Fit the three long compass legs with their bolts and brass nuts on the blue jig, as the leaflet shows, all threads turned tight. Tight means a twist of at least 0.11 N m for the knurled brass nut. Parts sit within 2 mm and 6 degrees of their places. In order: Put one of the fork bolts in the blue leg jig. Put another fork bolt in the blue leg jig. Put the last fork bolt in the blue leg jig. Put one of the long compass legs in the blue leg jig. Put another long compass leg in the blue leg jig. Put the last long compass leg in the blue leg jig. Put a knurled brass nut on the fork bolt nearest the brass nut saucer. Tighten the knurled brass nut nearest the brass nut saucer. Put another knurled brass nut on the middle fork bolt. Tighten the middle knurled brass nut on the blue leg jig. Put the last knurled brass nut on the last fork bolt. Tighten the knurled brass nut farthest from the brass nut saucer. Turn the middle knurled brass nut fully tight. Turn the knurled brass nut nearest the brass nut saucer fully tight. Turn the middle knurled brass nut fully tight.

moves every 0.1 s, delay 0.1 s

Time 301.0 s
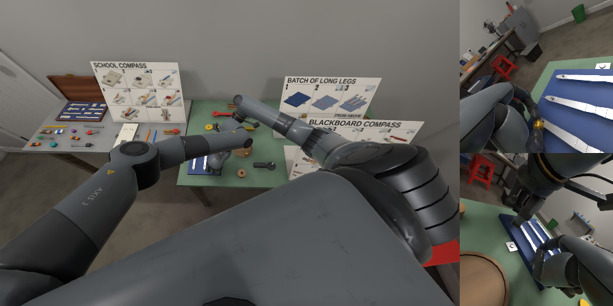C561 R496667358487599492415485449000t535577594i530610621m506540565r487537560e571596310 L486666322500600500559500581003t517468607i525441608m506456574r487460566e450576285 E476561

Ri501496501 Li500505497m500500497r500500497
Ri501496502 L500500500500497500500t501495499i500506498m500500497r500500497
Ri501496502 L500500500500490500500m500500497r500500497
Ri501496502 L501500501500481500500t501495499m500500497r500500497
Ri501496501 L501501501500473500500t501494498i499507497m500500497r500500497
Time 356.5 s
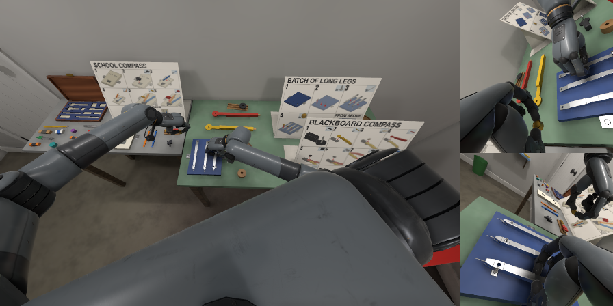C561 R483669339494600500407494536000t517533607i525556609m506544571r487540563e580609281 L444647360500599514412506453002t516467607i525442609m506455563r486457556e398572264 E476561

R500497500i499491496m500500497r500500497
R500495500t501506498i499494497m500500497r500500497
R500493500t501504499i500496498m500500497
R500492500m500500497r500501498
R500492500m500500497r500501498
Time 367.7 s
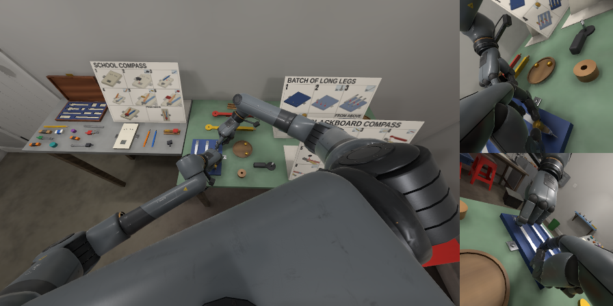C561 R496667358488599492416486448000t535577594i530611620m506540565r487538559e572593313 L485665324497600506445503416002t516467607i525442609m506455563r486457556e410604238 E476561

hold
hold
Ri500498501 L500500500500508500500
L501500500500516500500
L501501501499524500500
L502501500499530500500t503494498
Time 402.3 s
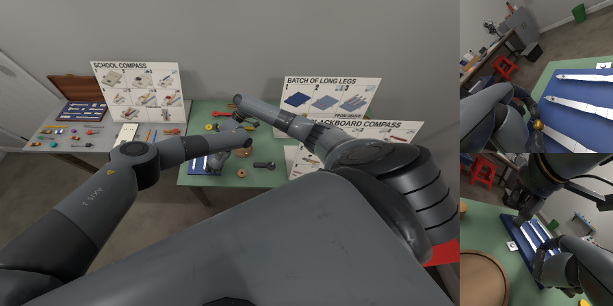C561 R496667358487599492416485448000t535577594i530610620m506540565r487538559e572593313 L486665321500600500555500584009t517472608i526436609m506456567r487459560e450577284 E476561

L500499502500464500500m500500506r500501505
L501500502500453500500m500501505r500500504e485504498
L500500502500448500500
L500500503500447500500m500500502
Ri500495502 L499500503500447500500e456507489
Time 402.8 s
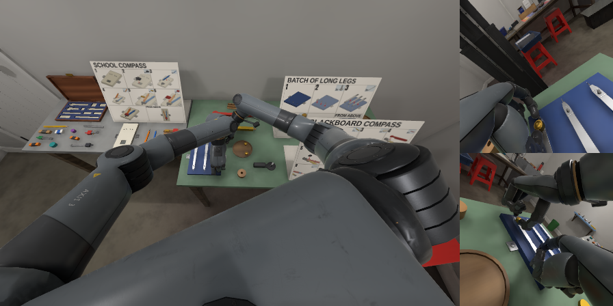C561 R496667358487599492416485448000t535577594i530610620m506540565r487538559e572593313 L487665322500600500484500599009t517471608i526436609m506456574r487460566e443578283 E476561

Ri500495502 L499500503500447500500
Ri500495502 L499499502501447499500
L498500502501446499500e449508472
L498500502501446499500
L498500502501447500500
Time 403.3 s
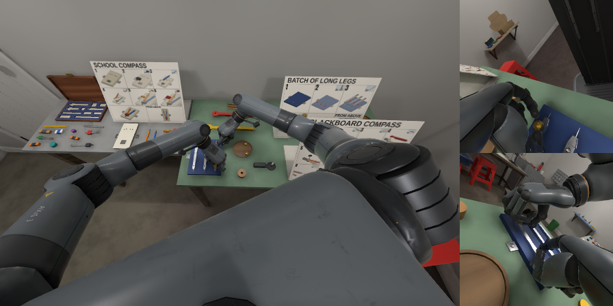C561 R496667358487599492416485448000t535577594i530610621m506540565r487538559e572593313 L487665324499600500408499540009t517471608i526436609m506456575r487460566e419583273 E476561

Ri500496502 L498501501501449500500
L498501500501452499500
L499500499501454499500
Ri500497501 L499500499501454499500e501538452
Ri500497501 L499500499502456499500
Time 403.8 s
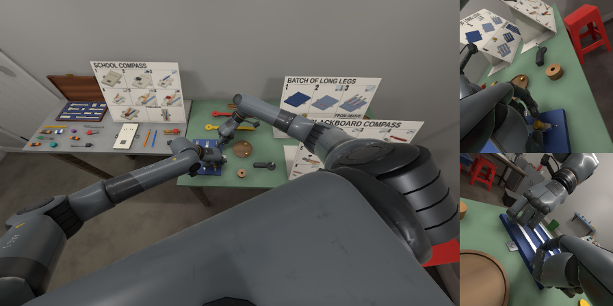C561 R496667358487599492416485448000t535577594i530610621m506540565r487538559e572593313 L485665324499600499413499452009t517471608i526436609m506456575r487460566e404589256 E476561

Ri500497501 L499501499502462500500
L499501499501471501500
L500500500501484501500
hold
Ri500497501
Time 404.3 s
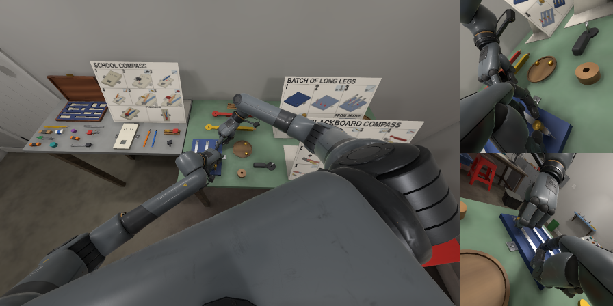C561 R496667358487599492416485448000t535577594i530610621m506540565r487538559e572593313 L485665324500600500448500414009t517471608i526436609m506456575r487460566e412606237 E476561

hold
Lt500497500i499504500
Ri500496501 Lt500496500i499505500
Li499506499
Lt500502500i499506499
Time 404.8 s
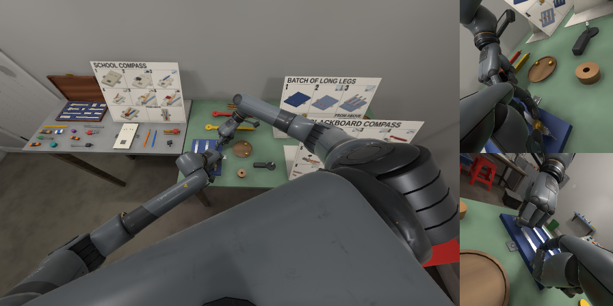C561 R496667358487599492416485448000t535577594i530610620m506540565r487538559e572593313 L485665324500600500448500415004t517469608i525441609m506456575r487460566e413606237 E476561

Ri500496501 Li499505500
Ri500496501 Lt501500499i500501499
Ri500496501 Lt501496499i500502498m500500498r500499498
Lt501496499i500501498m500500497r500500497
Ri500495502 L500501500500502500500i500503499m500500497r500500497
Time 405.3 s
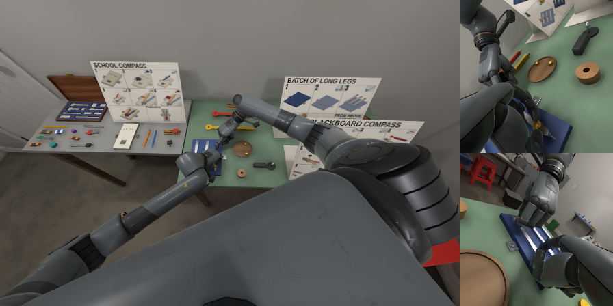C561 R496667358487599492416485448000t535577594i530610620m506540565r487538559e572593313 L485665324500600500448500415003t517470607i525443609m506456574r487459565e413606237 E476561

Ri500496502 L500501500500509500500t500497499m500500497r500500497
Ri500496502 L500501500500517500500m500500497r500500497
Ri500495502 L501501501500525500500m500500497
Ri500495502 L502501501499531500500i500504498m500500497r500499498
L501500501499533499500t501496499i500504498m500500497r500499498
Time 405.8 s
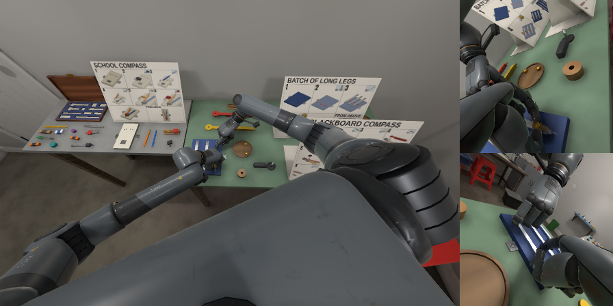C561 R496667358487599492416485448000t535577594i529610621m506540565r487538559e572593313 L486665324499600500421500438003t517469607i525443609m506456568r487459561e406596248 E476561

L501500501499533499500t501495499i500505498m500500497r500499498
L501500500499533500500t501494498i500506497m500500497r500499498
L501501500499533500500r500499498
L501501500499533500500t501494498i500507496m500499498r500499498
L501500499499533500500
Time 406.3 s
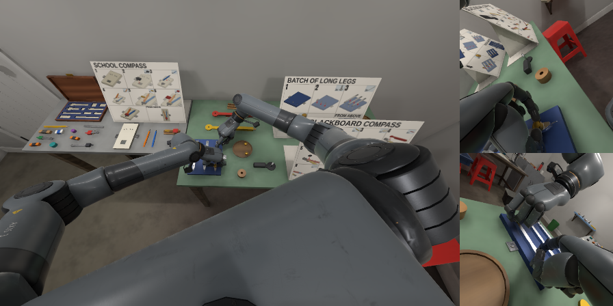C561 R496667358487599492416485448000t535577594i530610621m506540565r487538559e572593313 L486665324499600500401500488002t517469607i525443609m506456565r487458558e405583263 E476561

Ri500496501 L501500499499534499500
L502500499499534499500
L502500499499533500500
Ri500496502 L501500499500533500500
L501500499500533500500
